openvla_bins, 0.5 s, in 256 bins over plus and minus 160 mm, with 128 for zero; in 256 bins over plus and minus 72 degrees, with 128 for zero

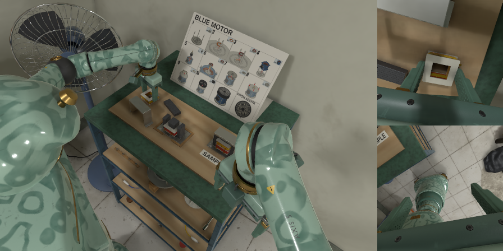R 100 166 555, -5 63 77, 57 66 -50, 110. L -159 -129 1111, -6 63 77, -69 -59 43, 55. Camera 823, 5 -63 -77

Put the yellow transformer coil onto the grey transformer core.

128 128 128 128 128 128 255 133 115 105 128 124 123 105
